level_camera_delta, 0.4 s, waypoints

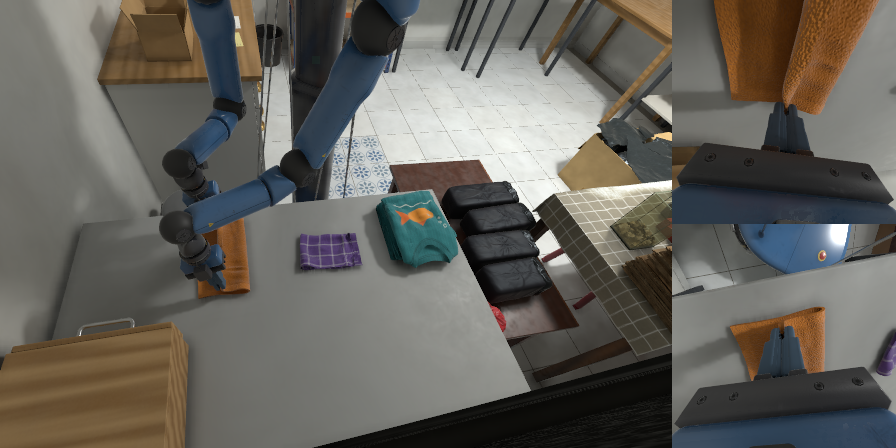R -282 849 622, 24 97 2, 94 -24 23, 5. L -229 848 396, 26 96 -13, 94 -22 25, 4. Base. Camera 900, 8 81 59, 99 -10 0

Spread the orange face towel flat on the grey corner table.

R466523493501501488501 L467522491502500493499 B500500500
